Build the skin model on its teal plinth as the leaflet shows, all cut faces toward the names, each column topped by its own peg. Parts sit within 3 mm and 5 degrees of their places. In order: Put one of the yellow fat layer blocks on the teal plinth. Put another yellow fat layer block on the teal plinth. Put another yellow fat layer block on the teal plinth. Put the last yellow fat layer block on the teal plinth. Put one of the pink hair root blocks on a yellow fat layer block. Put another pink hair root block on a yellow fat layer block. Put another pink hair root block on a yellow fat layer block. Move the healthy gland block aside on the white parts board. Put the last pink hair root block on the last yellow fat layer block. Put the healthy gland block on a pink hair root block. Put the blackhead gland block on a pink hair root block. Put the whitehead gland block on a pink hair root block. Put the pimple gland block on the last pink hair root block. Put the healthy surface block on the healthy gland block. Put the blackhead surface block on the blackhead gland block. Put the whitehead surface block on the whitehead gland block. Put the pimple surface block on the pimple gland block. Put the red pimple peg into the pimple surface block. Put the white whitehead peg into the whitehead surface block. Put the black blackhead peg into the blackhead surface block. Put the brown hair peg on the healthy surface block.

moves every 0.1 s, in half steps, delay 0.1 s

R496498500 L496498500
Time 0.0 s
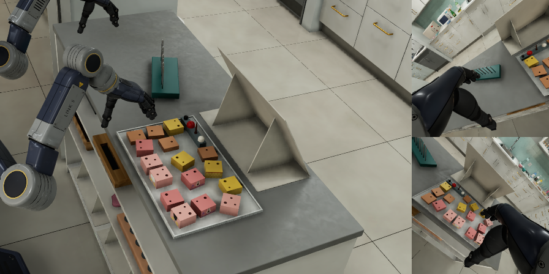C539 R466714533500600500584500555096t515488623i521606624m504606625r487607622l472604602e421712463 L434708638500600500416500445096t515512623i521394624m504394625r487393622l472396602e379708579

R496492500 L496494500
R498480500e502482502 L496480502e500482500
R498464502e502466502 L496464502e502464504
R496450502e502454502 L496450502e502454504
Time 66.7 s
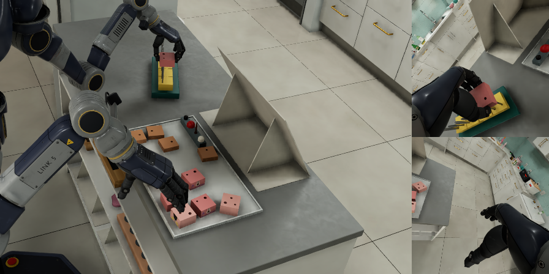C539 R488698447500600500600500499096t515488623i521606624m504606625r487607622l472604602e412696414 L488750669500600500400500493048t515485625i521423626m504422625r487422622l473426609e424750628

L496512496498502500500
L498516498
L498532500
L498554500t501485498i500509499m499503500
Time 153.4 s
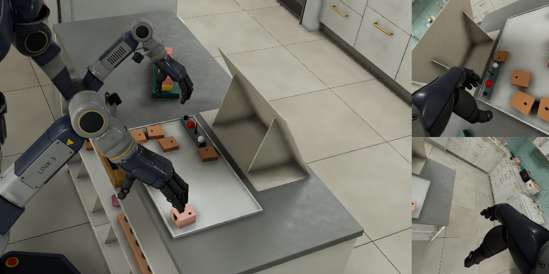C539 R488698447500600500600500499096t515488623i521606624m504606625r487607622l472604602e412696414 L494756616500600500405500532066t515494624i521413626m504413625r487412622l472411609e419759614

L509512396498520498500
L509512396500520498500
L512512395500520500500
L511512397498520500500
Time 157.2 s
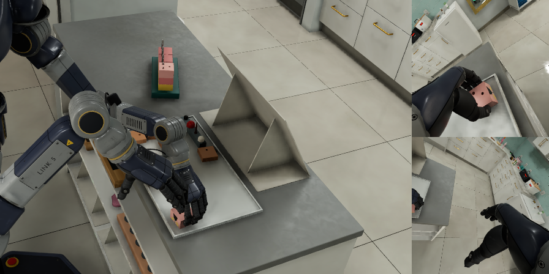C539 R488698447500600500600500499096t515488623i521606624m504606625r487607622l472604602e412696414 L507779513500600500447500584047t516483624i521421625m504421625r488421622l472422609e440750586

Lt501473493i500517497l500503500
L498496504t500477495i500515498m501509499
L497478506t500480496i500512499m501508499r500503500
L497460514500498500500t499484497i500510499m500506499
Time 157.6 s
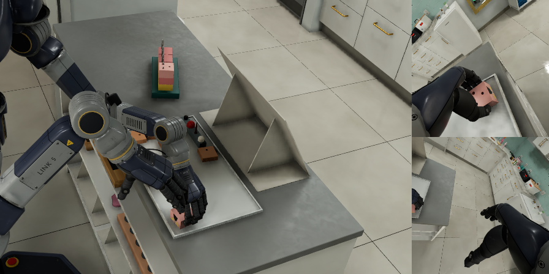C539 R488698447500600500600500499096t515488623i521606624m504606625r487607622l472604602e412696414 L507779513500600500447500584047t516482624i521421625m504421625r488422621l472424609e440750587

L493456537500484500500t499487498i500508499m500505499r500502500
L486464563500470500500t499489498i500507499
L481470579500464500500t499490498
L480476587500462500500t499488498
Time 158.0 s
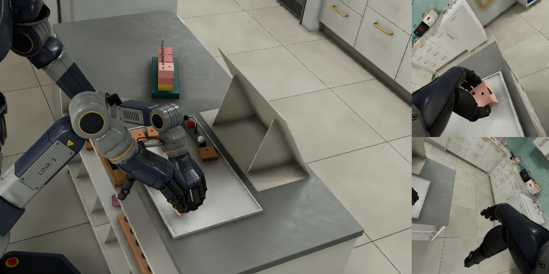C539 R488698447500600500600500499096t515488623i521606624m504606625r487607622l472604602e412696414 L506772521500600500437500578048t515484624i521421625m504421625r487422622l472425609e438752590

L480484589500462500500t500484498i500508499m500505499
L480488587502462500500t500480497i500510499m500506499r500503500
L478492584502462502500
L478496584500460502500
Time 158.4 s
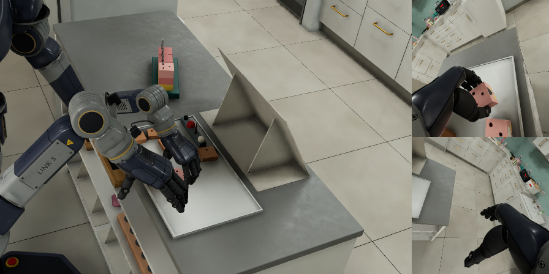C539 R488698447500600500600500499096t515488623i521606624m504606625r487607622l472604602e412696414 L502768539500600500418500557047t515484624i521422625m504422625r487422622l472425609e429758595

L476500588500460500500t500482497i499509499r500503499
L474500590502462500500t500484497
L474500590502462500500t500485498i500508499
L476500588500462500500i500508499r500502500
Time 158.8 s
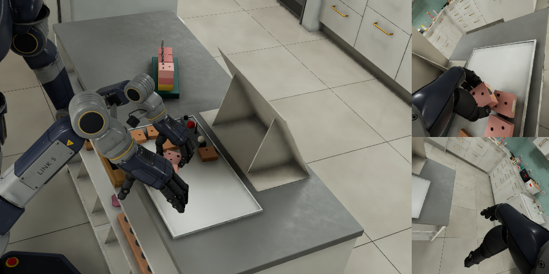C539 R488698447500600500600500499096t515488623i521606624m504606625r487607622l472604602e412696414 L497767558500600500405500531047t515484624i521422625m504422625r487422622l472425609e418763597

L474500588500462500500t500486498m500505499
L474500588502462502500
L472500586502462502500
L472502588500462500500
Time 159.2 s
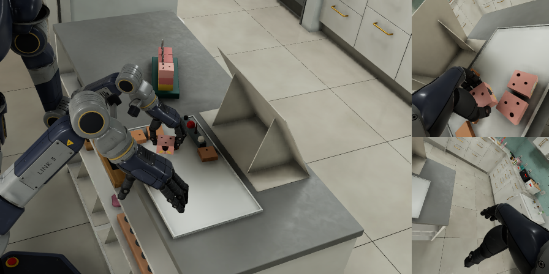C539 R488698447500600500600500499096t515488623i521606624m504606625r487607622l472604602e412696414 L492767576500600500400500502048t515484625i521422625m504422625r487422622l472425609e409765597

L472504588500462500500
L470506586502462500500
L468506585502460500500
L468506587500462500500
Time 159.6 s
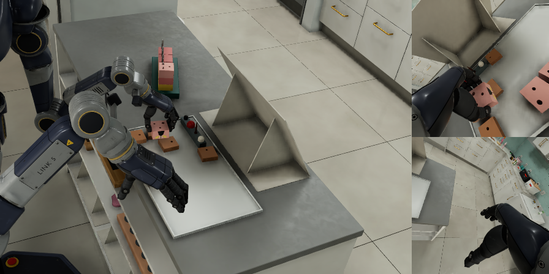C539 R488698447500600500600500499096t515488623i521606624m504606625r487607622l472604602e412696414 L486768595500600500404500474048t515484625i521422625m504422625r487422622l472425609e401767596

L468508585500462500500
L468508583502462500500
L468508583502462500500
L466512583500462500500
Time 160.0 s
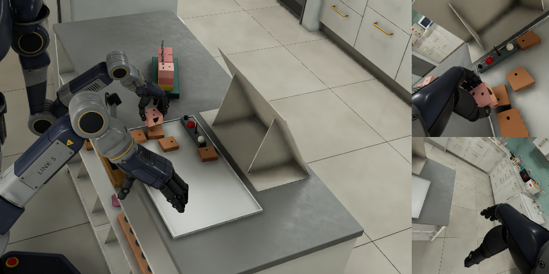C539 R488698447500600500600500499096t515488623i521606624m504606625r487607622l472604602e412696414 L479770613500600500415500447048t515484625i521422625m504422625r487422622l472425609e396767594

L467518579500462500500
L469524573500464500500
L472532564500466500500
L477536552502472500500
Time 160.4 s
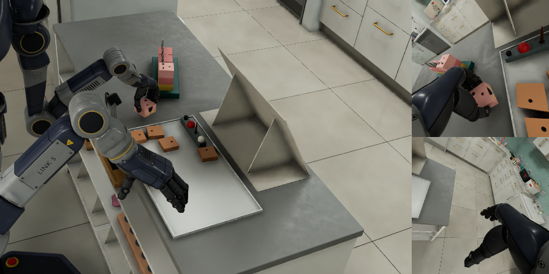C539 R488698447500600500600500499096t515488623i521606624m504606625r487607622l472604602e412696414 L473774631500600500434500425048t515484625i521422625m504422625r487422622l472425609e393767593

L485530533502484500500
L493520511t499485497
L498508502
hold
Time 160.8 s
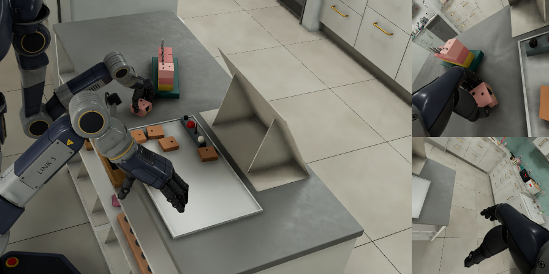C539 R488698447500600500600500499096t515488623i521606624m504606625r487607622l472604602e412696414 L469781638500600500444500417048t515484624i521422625m504422625r487422622l472425609e391767591

L498500502
L498500502t500483497i500509499m501506498
hold
Lt500482497
Lm500506499
L498502500r501503499
hold
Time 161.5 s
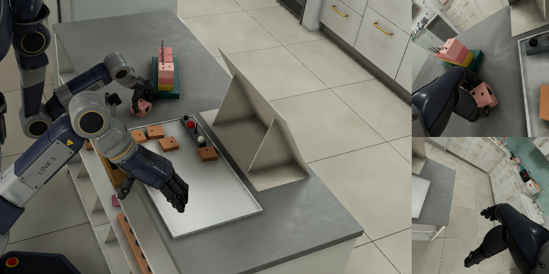C539 R488698447500600500600500499096t515488623i521606624m504606625r487607622l472604602e412696414 L470781638500600500444500417047t514484624i521422625m504422625r487422622l472425609e391767591

hold
Lt500491499i500505499m500503499r500501500
L498500502t500501500i500501500m500501500r499500500
L498498502t500502500i500498500m500499500r500499500l500498500
Lt500502500i500497500m500497500r500497500l500497500
L498496502t500503500i500496500m500496500r500496500l500495500
Lt500508500i500493500m500492500r500492500l500489500
L500496502i500494500m500494500l500489500
